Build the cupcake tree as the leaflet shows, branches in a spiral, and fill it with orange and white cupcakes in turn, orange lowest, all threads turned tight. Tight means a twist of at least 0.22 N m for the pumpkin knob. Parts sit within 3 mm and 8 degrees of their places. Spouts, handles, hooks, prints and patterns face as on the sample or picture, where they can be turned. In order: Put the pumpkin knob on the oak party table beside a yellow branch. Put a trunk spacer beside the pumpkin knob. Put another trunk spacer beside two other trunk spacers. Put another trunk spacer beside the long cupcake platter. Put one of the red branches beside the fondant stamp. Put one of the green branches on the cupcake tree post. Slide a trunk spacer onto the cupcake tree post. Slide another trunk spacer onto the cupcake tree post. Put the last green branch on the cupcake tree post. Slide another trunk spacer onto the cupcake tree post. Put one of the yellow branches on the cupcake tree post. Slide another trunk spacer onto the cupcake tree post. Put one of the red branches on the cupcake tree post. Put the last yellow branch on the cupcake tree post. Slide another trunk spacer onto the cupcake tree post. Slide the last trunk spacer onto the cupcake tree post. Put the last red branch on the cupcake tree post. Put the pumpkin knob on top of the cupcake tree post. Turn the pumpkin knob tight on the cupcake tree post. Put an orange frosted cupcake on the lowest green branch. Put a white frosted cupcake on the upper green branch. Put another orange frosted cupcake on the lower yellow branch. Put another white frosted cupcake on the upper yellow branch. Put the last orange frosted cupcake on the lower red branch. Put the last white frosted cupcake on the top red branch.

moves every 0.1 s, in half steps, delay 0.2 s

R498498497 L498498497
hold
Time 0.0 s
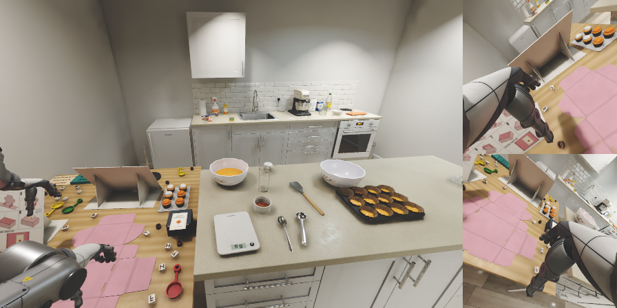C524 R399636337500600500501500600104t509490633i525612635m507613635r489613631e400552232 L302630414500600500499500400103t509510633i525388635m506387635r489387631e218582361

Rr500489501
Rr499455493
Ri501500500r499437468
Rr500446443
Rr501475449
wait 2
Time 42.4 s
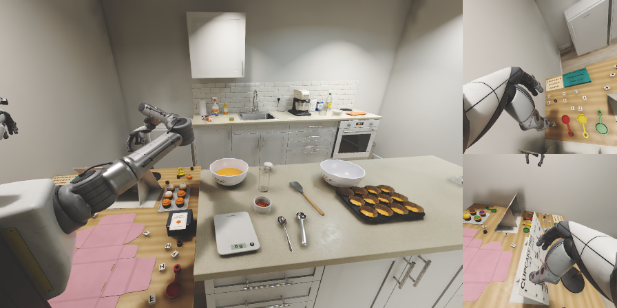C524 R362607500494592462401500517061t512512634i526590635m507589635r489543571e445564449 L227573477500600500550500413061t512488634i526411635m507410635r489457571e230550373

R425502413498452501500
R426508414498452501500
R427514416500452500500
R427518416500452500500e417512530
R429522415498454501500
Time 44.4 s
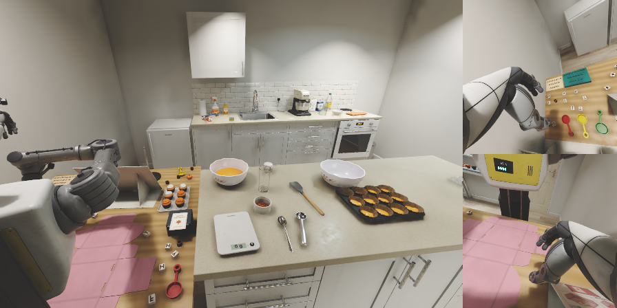C524 R291646420539592498495500400061t512512634i526590635m507589635r489544571e351591454 L227573477500600500550500413061t512488634i526411635m507410635r489457571e230550373

R459590443501470502500e423554424
R467578452501474502500e438550428
R477560465501480502500e455538441
R489534483e476520466
R500510496499498503500
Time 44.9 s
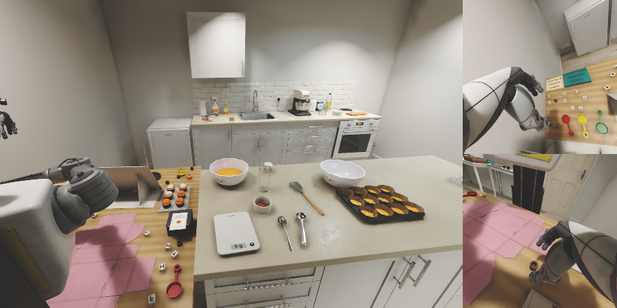C524 R277672403538592511529499404061t512512634i526590635m507589635r489544571e329605436 L226573477500600500550500413061t512488634i526411635m507410635r489457571e230549373

hold
hold
hold
hold
R503498501
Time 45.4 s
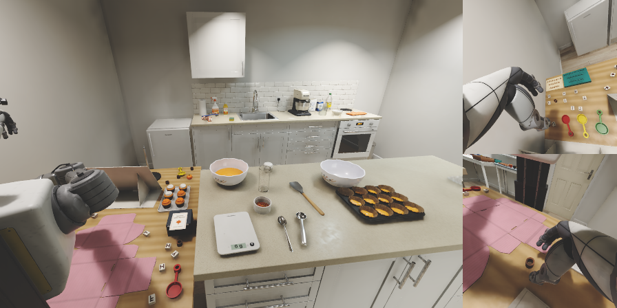C524 R275677401537592513533499406061t512512634i526590635m507589635r489544571e326608432 L227573477500600500550500413061t512488634i526411635m507410635r489457571e230549373

R507500503
hold
hold
hold
hold
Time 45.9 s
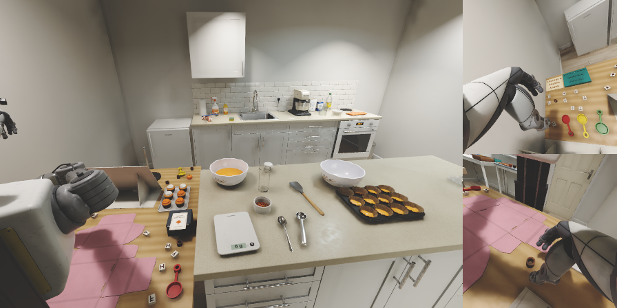C524 R276677401537592513533500406061t512512634i526590635m507589635r489544571e327608432 L227573477500600500550500413061t512488634i526411635m507410635r489457571e230549373

R516512495t501503500i500496500m500497500
R529528493t501507500i500493500m500493500
R529538493t502510500i500490500m500490500
R518542495t502511500i500489500m500489500
R509542496t502510500i500489500m500489500
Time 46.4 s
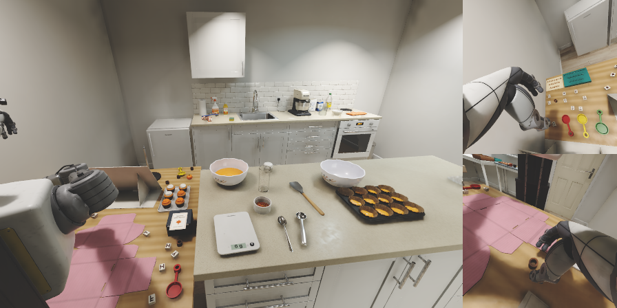C524 R278680401537592513533500406055t513515634i526586635m507586635r489544571e329610434 L227573477500600500550500413061t512488634i526411635m507410635r489457571e230549373

R505540497t502510500i500489500m500489500
R503524498t502510500i500495500m500490500
Rt501504500i499495500m500495500
Rt501504500i500496500m500497500
Rt500503499i499497499m499498499
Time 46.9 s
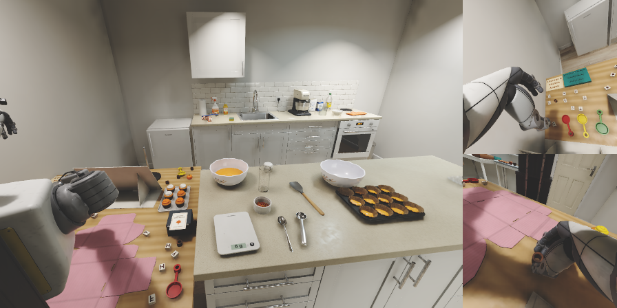C524 R280691400537592513533500406022t515531634i526570635m507568635r489544571e330617432 L226573477500600500550500413061t512488634i526411635m507410635r489457571e230549373

R503492501t501511496i499495498m499495497r500500497
R504462502500502500500t501514495i499495498m499494497e500474512
R507426503500506500500t501513496r500500497e506454527
R510402508500514500500t501513496i499494498m500493498r500500497e519448540
R515388516500522500500t501514496i499492498m500492497r500500497e532442551
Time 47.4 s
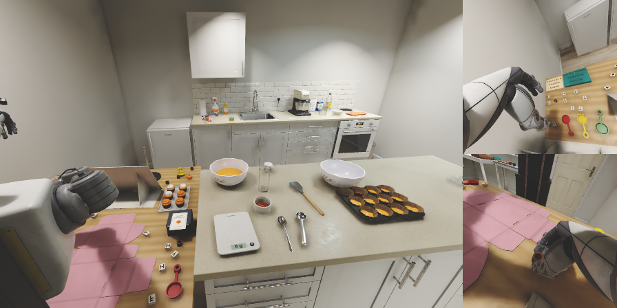C524 R281688400537592512533500405018t516533633i525568635m506567634r489544569e330614433 L227573477500600500550500413061t512488634i526411635m507410635r489457571e230549373

R520384528500528500500t501516495m500491497r500500497e544440555
R526386533499530498500t501517495i499491498r500501497e553438554
R531392542499532498500t501518495r500501497e562440553
R536398548499532498500t501518495r500501497e567442549
R542404554499534498500t500517495m500491496r500501497
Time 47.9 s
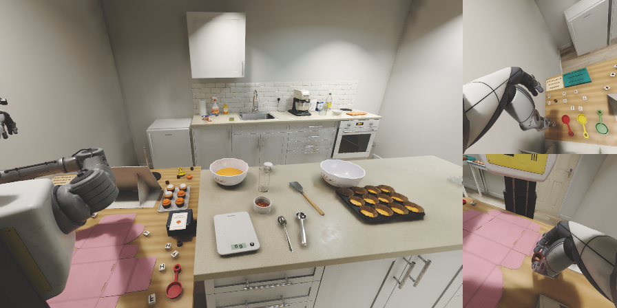C524 R285656406538592504510500400017t516533633i526567635m506567635r489544564e341597448 L227573477500600500550500413061t512488634i526411635m507410635r489457571e230549373

R546410561499536498500t500517494
R550416567499536498500t500517494r500501498
R554424570499536498500t500517494r500501499e589456531
R556430573499538498500t500517495e597460526
R557436575500538500500t500517495e596464520
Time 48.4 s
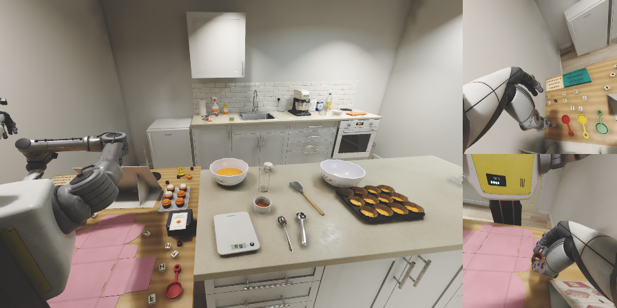C524 R297631422538592491477500403017t516534634i526567635m507567635r489546560e364582460 L227573477500600500550500413061t512488634i526411635m507410635r489457571e230550372

R561442577500538500500t500517495e594468513
R562448582499540498500t500514496i498493498m500492497e593476507
R563456583499540498500t499511497i498495498m500494498e591480501
R564462585500540500500t500514496i498494498m500493497e588482496
R566466584502540499500t499512497i499495498e583486492
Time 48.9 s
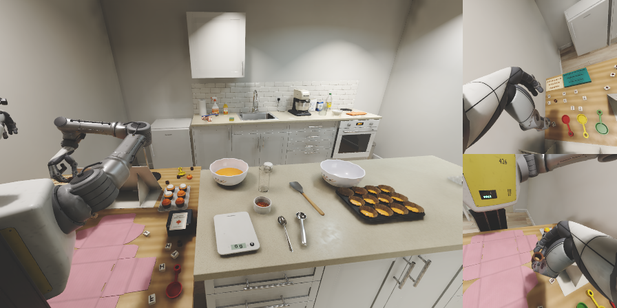C524 R314615444532592477442499418017t516533634i526567635m507567635r489546560e393572464 L227573477500600500550500413061t512488634i526411635m507410635r489457571e230549372

R566472584501540497500t499512496e572488490
R566478584499542498500t499512497m499494498e568490487
R565482587500542500500t499513496i499494498e562492486
R565488587502542499500t499512497i499495499e555498486
R567492586502540499500t499513496i499494498m500493497e546500487
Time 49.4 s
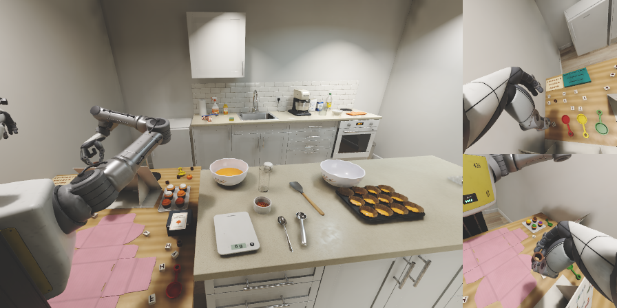C524 R332608467520592466415499447018t516533634i525567635m507567635r489546560e417567461 L227573477500600500550500413061t512488634i526411635m507410635r489457571e230549372

R567498586502542499500t499515496i499493498m500492497e544498484
R567502586502542499500t499513496i499494498m500493497e536500486
R567508586502540499500t499515496i499493498m500492497e530506488
R566514584502540499500t499517495i499492498e522508493
R565520582502542499500t499518494m500491496e518510495
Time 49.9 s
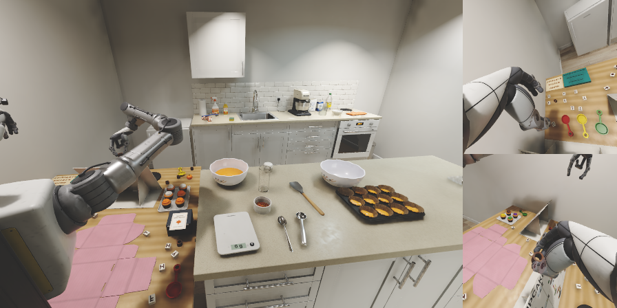C524 R350607491506592461401500484018t516533634i526567635m506567635r489546560e432566456 L227573477500600500550500413061t512488634i526411635m507410635r489457571e230550373

R563524580502542499500t499517494e516512495
R563534580502540499500t499517494i498492497e506516501
R562538579502540499500t499517495
R559546577502540499500t499517495
R556552573503538501500t499517494
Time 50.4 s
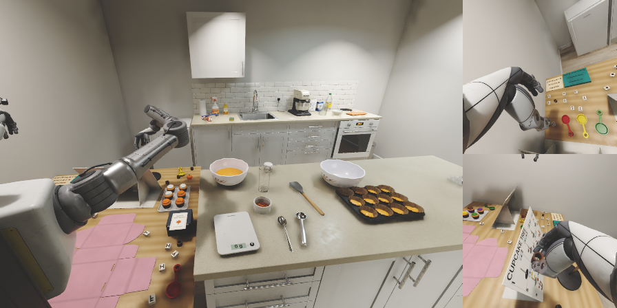C524 R368615515491592461403500524017t516533634i526567635m507567635r489546560e439568454 L227573477500600500550500413061t512488634i526411635m507410635r489457571e230550372

R554560570503538501500t499518494
R552568566502538499500t499518494
R546576561502536499500t499517495e478534514
R541582557502536499500t499517495
R538590552502536499500t498517495
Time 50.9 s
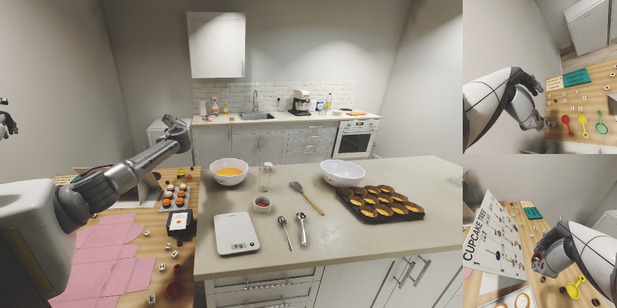C524 R383629534478592466416500554017t516533634i525567635m507567635r489546560e439576455 L227573477500600500550500413061t512488634i526411635m507410635r489457571e230550372

R534598542502534499500t498517495
R529602534503532498500t498517495
R520606528503530498500t498517494
R515612519502528499500t498518494e467562507
R509612511502526499500t498518494e465562508
